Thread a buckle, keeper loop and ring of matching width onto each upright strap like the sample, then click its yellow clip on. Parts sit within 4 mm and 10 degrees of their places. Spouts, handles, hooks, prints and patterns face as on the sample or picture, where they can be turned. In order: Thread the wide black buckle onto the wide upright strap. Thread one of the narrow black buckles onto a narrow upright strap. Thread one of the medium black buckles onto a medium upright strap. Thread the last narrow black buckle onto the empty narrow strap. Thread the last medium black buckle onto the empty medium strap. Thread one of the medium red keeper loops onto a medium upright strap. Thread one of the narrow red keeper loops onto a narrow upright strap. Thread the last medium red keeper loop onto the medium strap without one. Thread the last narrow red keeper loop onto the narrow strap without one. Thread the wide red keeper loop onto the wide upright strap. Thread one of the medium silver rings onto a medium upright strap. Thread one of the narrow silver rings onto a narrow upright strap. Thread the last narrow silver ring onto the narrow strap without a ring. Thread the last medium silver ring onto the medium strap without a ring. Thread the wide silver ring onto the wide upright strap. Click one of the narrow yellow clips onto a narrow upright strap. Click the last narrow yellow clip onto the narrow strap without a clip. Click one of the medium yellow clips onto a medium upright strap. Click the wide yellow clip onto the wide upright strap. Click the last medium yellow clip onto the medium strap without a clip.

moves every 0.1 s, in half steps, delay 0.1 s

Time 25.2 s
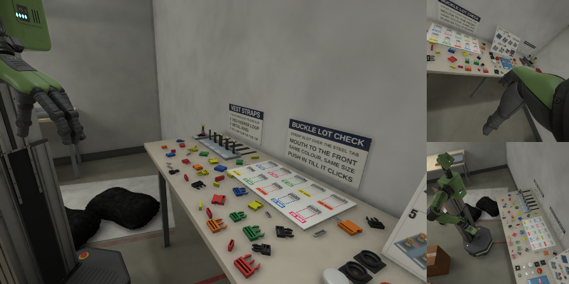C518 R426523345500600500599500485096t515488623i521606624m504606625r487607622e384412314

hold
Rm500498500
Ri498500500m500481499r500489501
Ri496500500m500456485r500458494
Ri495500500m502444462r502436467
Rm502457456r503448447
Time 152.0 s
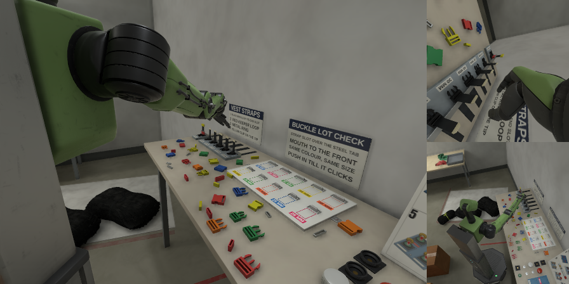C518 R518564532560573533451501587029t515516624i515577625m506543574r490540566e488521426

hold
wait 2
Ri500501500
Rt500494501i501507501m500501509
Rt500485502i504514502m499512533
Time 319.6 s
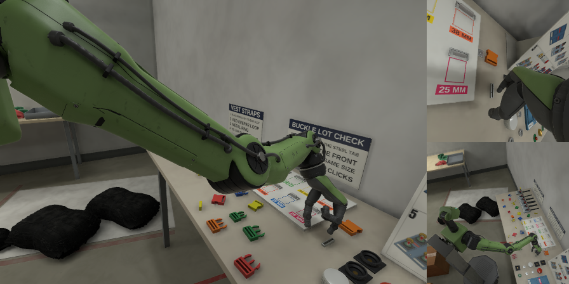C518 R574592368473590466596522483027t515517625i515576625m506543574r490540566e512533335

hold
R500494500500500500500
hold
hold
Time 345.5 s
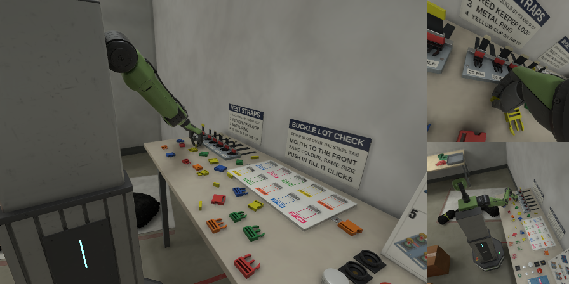C518 R475600554500600500600500501003t515538624i524555626m506557625r490540560e458539480

R497482499499500498500
R499460503498498496500
R502432508497496495500r500501499
R507408519499492494500
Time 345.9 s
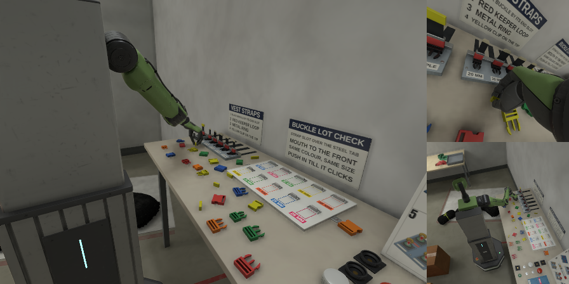C518 R475596554501600500600499502003t515538624i524555626m506557625r490541557e459539480

R516400545500480496500
R526408570499466498500r500501499
R536434583500458500500
R540458583502456499500
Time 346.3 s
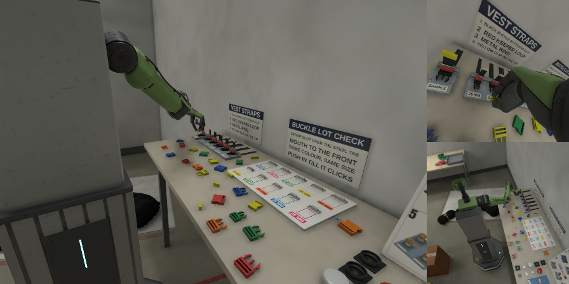C518 R478575563504600499598496517003t515538624i524555626m506557625r490542556e462531485

R534478566504464498500
R523490545504474498500
R511498521504486498500
R503500505
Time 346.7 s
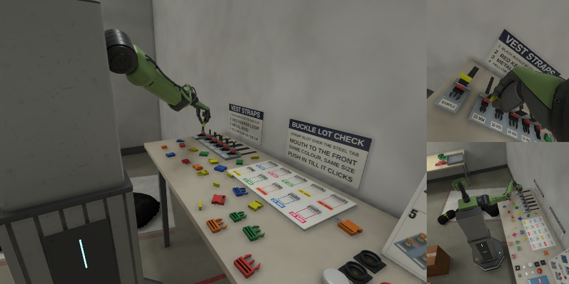C518 R486569578505600502590495543003t515538624i524555626m506557625r490543556e461524491

hold
hold
R500500500 B504500495
B515500484
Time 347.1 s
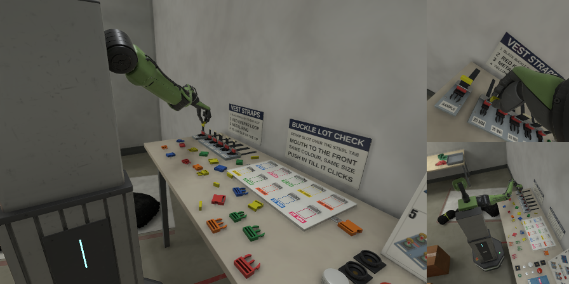C518 R486569578505600503589494544003t515538624i524555626m506557625r490543556e461524491

B525499472
R500504504 B526499471
B516500483
R499498498
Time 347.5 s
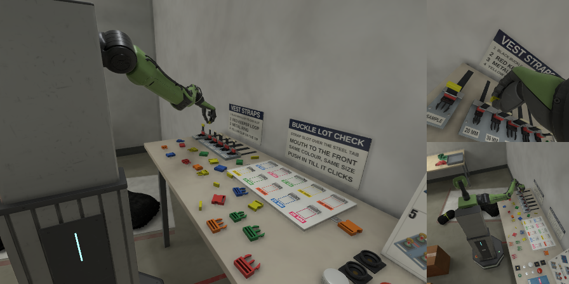C518 R495570580506600502592494538003t515538624i524555626m506557625r490543556e464524494

hold
hold
hold
hold
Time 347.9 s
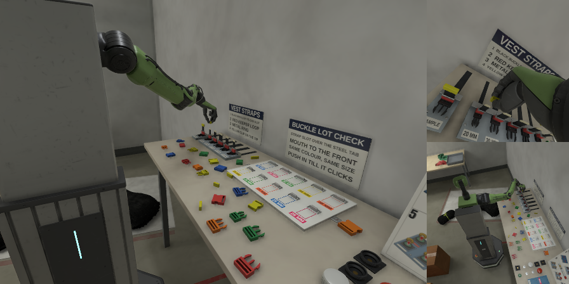C518 R496569579505600503593494537003t515538624i524555626m506557625r490543556e464524495

hold
hold
R499508498503500501500
R499522503
